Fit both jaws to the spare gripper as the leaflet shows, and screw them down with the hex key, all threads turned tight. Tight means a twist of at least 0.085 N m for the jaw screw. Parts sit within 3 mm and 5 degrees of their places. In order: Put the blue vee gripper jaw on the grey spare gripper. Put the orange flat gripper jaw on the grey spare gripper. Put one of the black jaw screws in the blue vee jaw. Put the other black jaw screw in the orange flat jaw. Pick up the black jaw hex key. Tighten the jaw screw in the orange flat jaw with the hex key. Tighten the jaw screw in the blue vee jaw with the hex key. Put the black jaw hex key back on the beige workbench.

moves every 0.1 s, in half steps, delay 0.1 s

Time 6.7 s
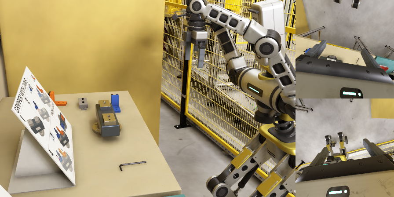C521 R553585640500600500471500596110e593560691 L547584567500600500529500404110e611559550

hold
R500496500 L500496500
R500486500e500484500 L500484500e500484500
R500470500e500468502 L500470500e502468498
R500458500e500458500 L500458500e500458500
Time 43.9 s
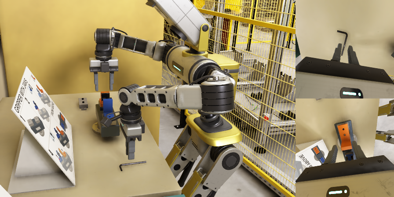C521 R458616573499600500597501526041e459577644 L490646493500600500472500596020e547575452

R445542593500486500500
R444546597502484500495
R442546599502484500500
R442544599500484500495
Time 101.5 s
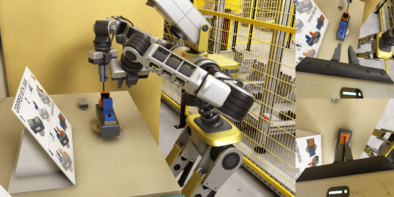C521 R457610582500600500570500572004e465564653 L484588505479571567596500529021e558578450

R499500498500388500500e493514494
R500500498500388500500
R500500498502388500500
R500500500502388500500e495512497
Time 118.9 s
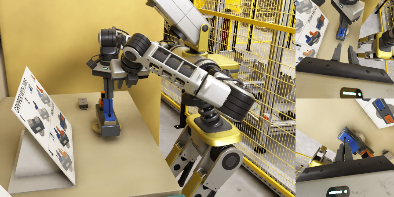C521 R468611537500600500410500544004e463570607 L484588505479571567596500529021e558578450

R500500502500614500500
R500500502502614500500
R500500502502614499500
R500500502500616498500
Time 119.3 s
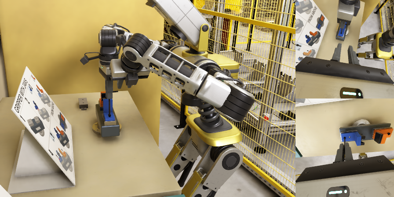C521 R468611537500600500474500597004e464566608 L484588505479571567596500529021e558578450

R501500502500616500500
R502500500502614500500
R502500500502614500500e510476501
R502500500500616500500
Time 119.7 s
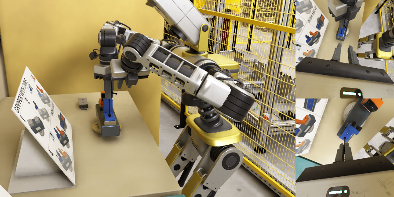C521 R468611537500600500557500582004e465563609 L484588505479571567596500529021e558578450

R501500502500614500500
R502500500500614500500
R502500500500616500500e512474501
R502500500500616500500
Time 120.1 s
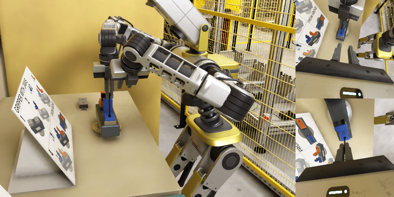C521 R468611537500600500600500509004e467558609 L483588505479571567596500529021e558578450

R500500500500614498500
R500500500500614498500
R502500500502614500500e522470495
R502500500502614500500
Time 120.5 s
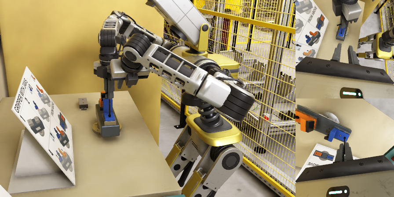C521 R468611537500600499571499429004e470553610 L483588505479571567596500529021e558578450

R502500500502616500500
R500500500500616498500
R500500500500614498500
R500500500502614499500
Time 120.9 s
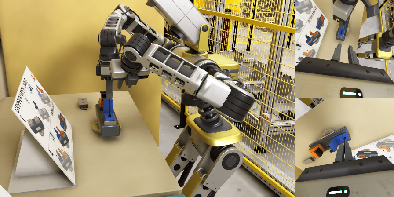C521 R468611537500600499491499400004e474547609 L484588505479571567596500529021e558578450

R500500498502614500500e532470488
R500500500502606500500
R500494500
R502488500500502500500
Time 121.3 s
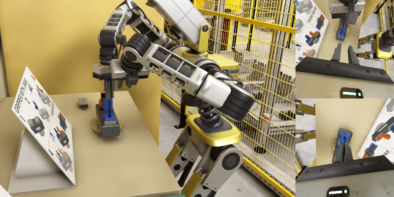C521 R468611537500600500423500436004e480541606 L484588505479571567596500529021e558578450

R502488500500488500500
R500496502500494500500
hold
hold
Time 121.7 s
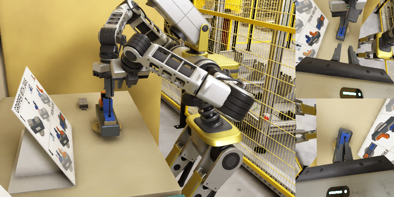C521 R468610537500600500427500432004e481541607 L484588505479571567596500529021e558578450

R500500500500452500500
R500500498500406500500
R500500500500390500500
R500500500500388500500
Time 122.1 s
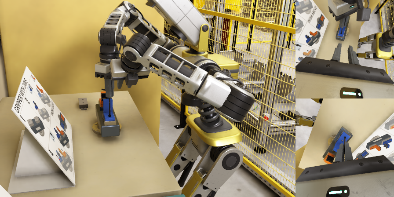C521 R468610537500600500464500407004e478543607 L483588505479571567596500529021e558578450

R500500502500388500500
R500500502500388500500e482522506
R500500500498388500500
R500500500498388500500
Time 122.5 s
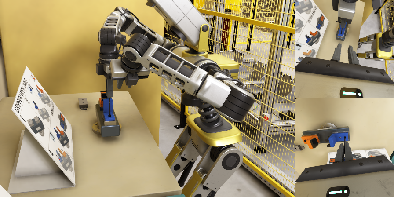C521 R468610537500600500547500412004e473549609 L484588505479571567596500530021e558578450

R500502502500388500500
R500500500500388500500
R498500500500388500500
R498500500500388500500e490518499
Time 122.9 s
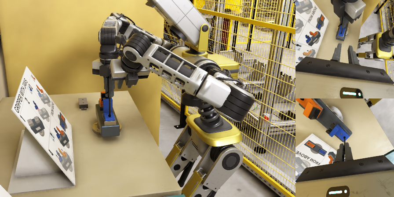C521 R468610537500600500597500477004e469555609 L484588505479571567596500530021e558578450

R500500500500388500500
R500500500500388500500
R498500500500388500500
R498500500500388500500
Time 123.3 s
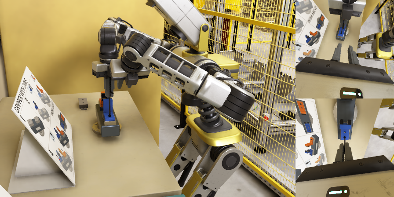C521 R468610537500600500582500558004e466560609 L484588505479571567596500529021e558578450

R500500500500388500500
R500500498500388500500
R500502498500388500500e497512497
R500500498500388500500
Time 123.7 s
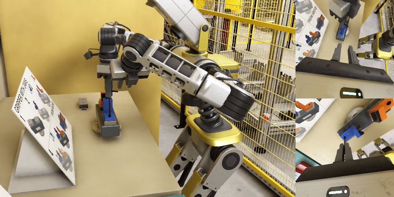C521 R468610537500600500510500599004e464565608 L484588505479571567596500529021e558578450

R500500500500388500500
R500500500500388500500
R500500500500388500500
R500500498500394500500
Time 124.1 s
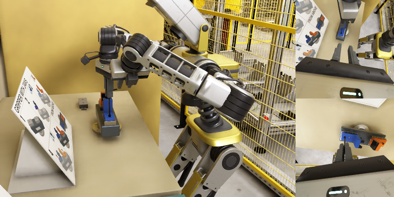C521 R468610537500600500432500573004e464568608 L484588505479571567596500530021e558578450

R500502498500422500500
R502504500500454500500
R502508500500478502500
R500508500
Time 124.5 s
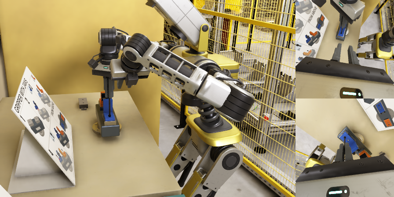C521 R468610537500600500405500531004e463570607 L484588505479571567596500529021e558578450

R498506500
R500502500500500498500
hold
R500500500
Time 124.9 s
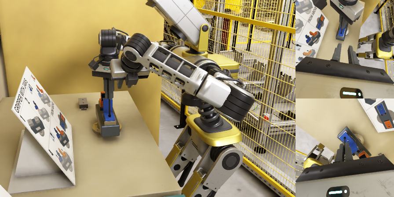C521 R468611537500600500404500530004e463571607 L484588505479571567596500529021e558578450

R500500500500508500500
R500500500500548500500
R500500500500592500500
R500500500500610500500e505480505
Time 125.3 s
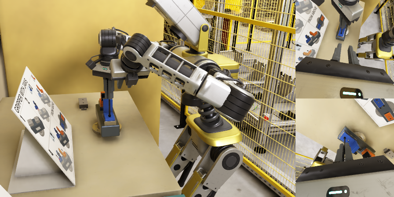C521 R468611537500600500415500553004e463571607 L484588505479571567596500529021e558578450

R500500502500614500500
R500500502500614500500
R500500502500614500500
R500500500500616500500
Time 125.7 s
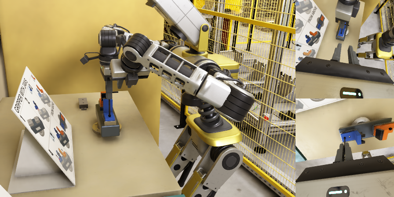C521 R468611537500600500484500599004e464567608 L484588505479571567596500529021e558578450

R500500500500616500500
R500500500500614500500e507478504
R502500500500614500500
R502500500500614500500
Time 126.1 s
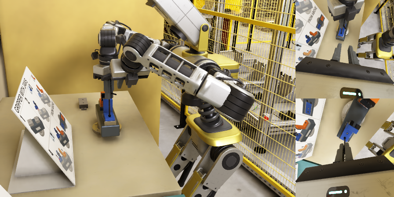C521 R468611537500600500566500575004e465563609 L484588505479571567596500529021e558578450

R502500500500614500500
R502500500500616500500
R502500500500616500500e514472502
R502500500500614500500
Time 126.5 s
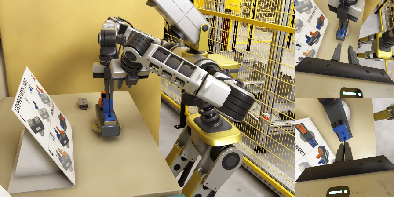C521 R468611537500600500600500498004e467559609 L484588505479571567596500529021e558578450

R500500500500614500500
R500500498500614500500
R500500498500616500500
R500500498500616500500
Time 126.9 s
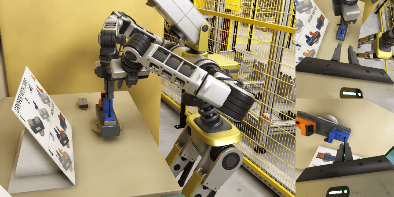C521 R468611537500600500563500422004e470553609 L484588505479571567596500529021e558578450

R500500498500614500500e522470495
R500500498500614500500
R500500500500614500500
R500500500500614500500
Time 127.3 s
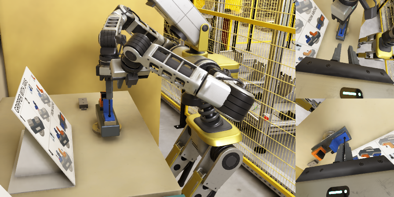C521 R468611537500600500481500402004e474547608 L484588505479571567596500529021e558578450

R500500500500606500500
R500494500
R500488500502504500500
R500488500500488500500
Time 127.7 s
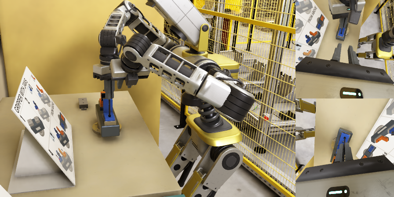C521 R468611537500600500431499427004e478543607 L484588505479571567596500529021e558578450

hold
hold
R500500500502452500500
R500500500502406500500
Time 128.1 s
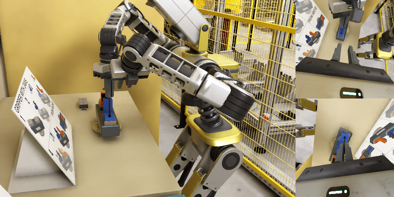C521 R468610537500600499435499424004e478543608 L484588505479571567596500529021e558578450

R500500502500390498500e480524507
R500500502500388500500
R500500500500388500500
R500500500500388500500
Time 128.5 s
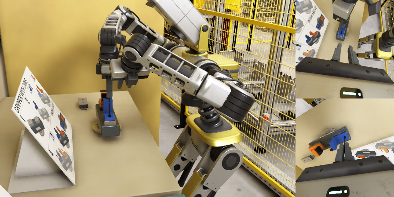C521 R468610537500600500517500401004e474548609 L484588505479571567596500530021e558578450

R500500502500388500500
R500500502500388500500
R500502500500388500500
R498502500500388500500e487520501
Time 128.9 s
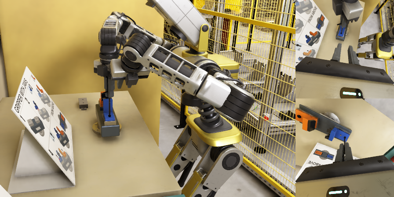C521 R468610537500600500585500448004e469554609 L484588505479571567596500530021e558578450

R498500500500388500500
R498498500500388500500
R500500500500388500500
R500500500500388500500
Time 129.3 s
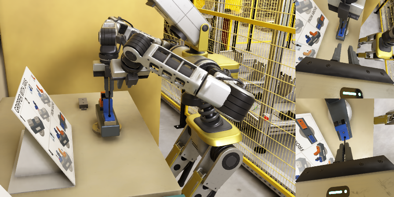C521 R468610537500600500596500530004e467559609 L484588505479571567596500529021e558578450

R500500500500388500500
R498500500500388500500e495516497
R499500498500388500500
R500500498500388500500
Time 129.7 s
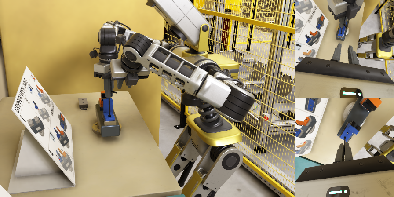C521 R468610537500600500541500591004e465563609 L484588505479571567596500530021e558578450

R502500499500388500500
R500502500502388500500
R500500498500388500500
R500500498500388500500
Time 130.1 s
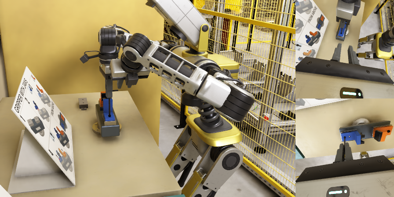C521 R468610537500600500468500595004e464567608 L484588505479571567596500530021e558578450

R500500500500388500500e498506500
R500502500500392500500
R500502500500422500500
R502504500500454500500
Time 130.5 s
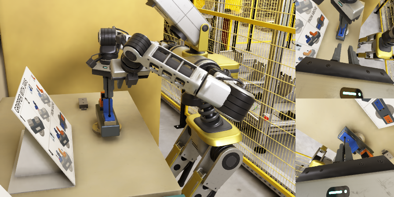C521 R468610537500600500406500533004e463570607 L484588505479571567596500529021e558578450

R502506500500478500500
R500508500
hold
R500504500
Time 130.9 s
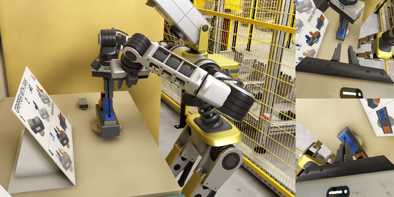C521 R468611537500600500402500519004e463571607 L484588505479571567596500529021e558578450

hold
R500500500500500500500
R500500500500508500500
R500500500500548500500
R500500500500592500500
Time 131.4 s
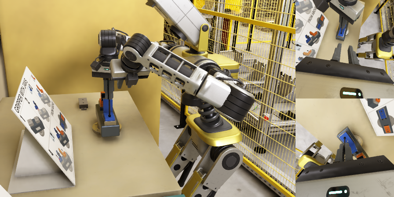C521 R468611537500600500402500521004e462571607 L484588505479571567596500529021e558578450

R500500500500610500500
R500500500500614500500
R500500500500614500500
R500500500500614500500
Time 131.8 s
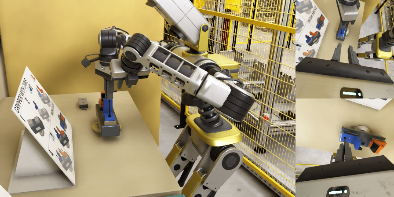C521 R468612537500600500445500583004e463569608 L484588505479571567596500529021e558578450

R500500502498614500500e505480505
R500500502498616500500
R500500500500616500500
R500500500500614500500
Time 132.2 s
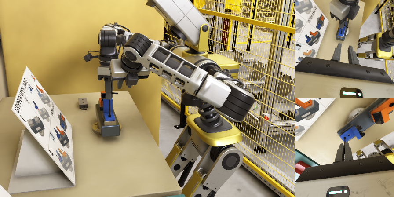C521 R468612537500600500528500596004e464565609 L484588505479571567596500529021e558578450

R500500500500614500500
R500500500500614500500
R500500500500614500500e511474499
R502500500500616502500
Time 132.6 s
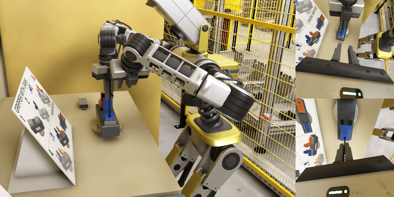C521 R468612537501600500591500541004e465562609 L484588505479571567596500529021e558578450

R502500500500616502500
R500500500500614500500
R500500498500614500500
R500500498502616500500e517472496
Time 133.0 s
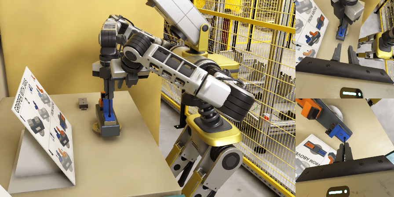C521 R468612537500600500590500456004e468556610 L484588505479571567596500529021e558578450

R500500498500616500500
R500500500500614500500
R500500500500614500500
R500500500502614500500
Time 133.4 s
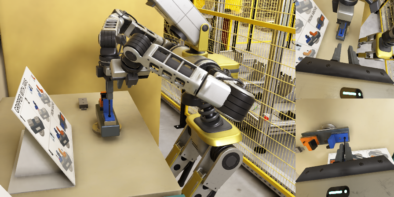C521 R468612537500600500524500403004e471551609 L484588505479571567596500529021e558578450

R500500498502614500500e527470490
R500500500502606500500
R500494500
R500490500500502500500
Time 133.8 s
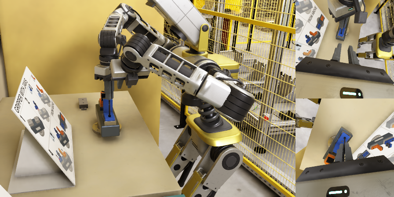C521 R468612537500600500451500413004e476545607 L484588505479571567596500529021e558578450

R500490500500488500500
hold
R500500500
hold
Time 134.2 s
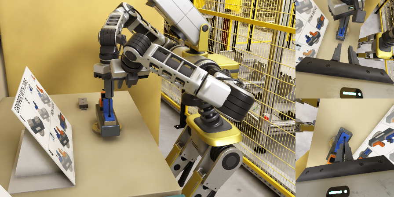C521 R468610537500600500443500418004e477545607 L484588505479571567596500529021e558578450

R500500500500492500500
R500500502500452500500
R500500502500410500500
R500500500498392500500
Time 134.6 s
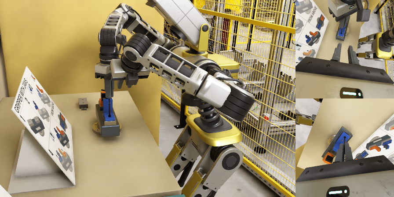C521 R468610537500600500465500406004e476546608 L484588505479571567596500529021e558578450

R502500500500390500500
R500500502500388500500
R500500502500388500500
R500500502500388500500e487520503
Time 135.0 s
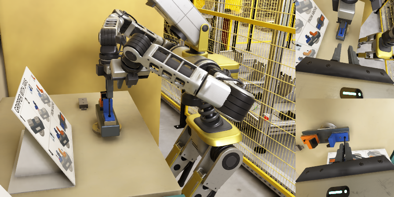C521 R468610537500600500547500412004e471552609 L484588505479571567596500529021e558578450

R500500500500388500500
R498500500500388500500
R498500500500388500500
R500500500500388500500
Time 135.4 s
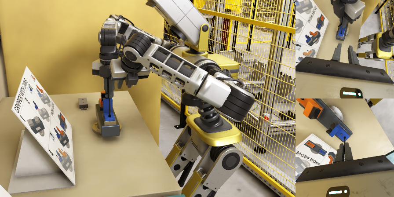C521 R468610537500600500597500477004e468557609 L484588505479571567596500530021e558578450

R500500500500388500500
R498500500500388500500
R498500500500388500500e494514499
R500500500500388500500
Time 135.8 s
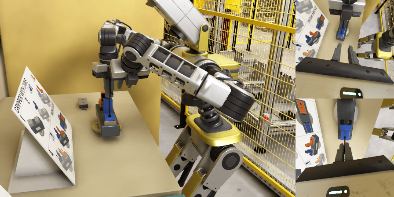C521 R468610537500600500581500558004e465562609 L484588505479571567596500530021e558578450

R500500500500388500500
R500500498500388500500
R500500498500388500500
R500500498502388500500
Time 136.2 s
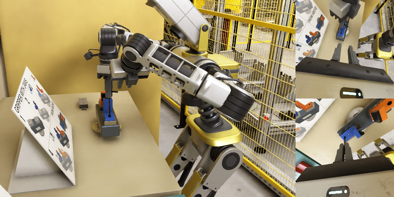C521 R468610537500600500510500600004e464566608 L483588505479571567596500529021e558578450

R500500498500388500500
R500500500500388500500
R500500500500388500500
R502500500500388500500e499508498
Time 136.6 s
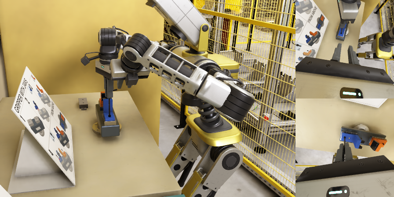C521 R468610537500600500432500573004e463570607 L484588505479571567596500529021e558578450

R500502500500392500500
R500502500500420500500
R500504498500454500500
R500506500500480500500
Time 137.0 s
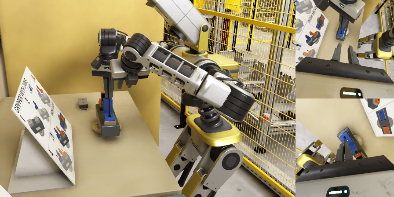C521 R468610537500600500401500514004e462572607 L484588505479571567596500530021e558578450

R500508500
hold
hold
hold
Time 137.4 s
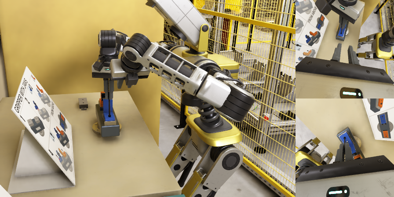C521 R468612537500600500400500509004e462573607 L484588505479571567596500529021e558578450

R500500500500546500500
R500500500500592500500
R500500500500608500500
R500500500500608500500
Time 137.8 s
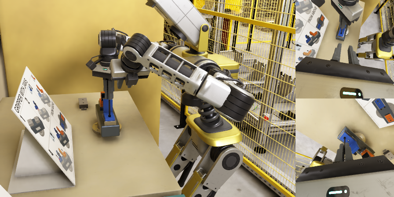C521 R468612537500600500414500551004e462572607 L484588505479571567596500529021e558578450

R500500502500608500500
R500500502500610500500e505478505
R500500502500610500500
R500500500500610500500
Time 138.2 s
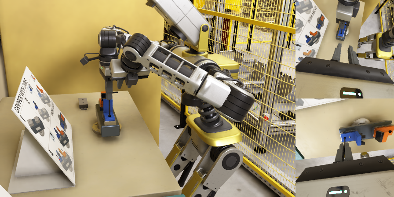C521 R468612537500600500479500598004e463569608 L484588505479571567596500529021e558578450

R500500500500610500500
R500500500500610500500
R500500500500610500500
R500500500500610500500
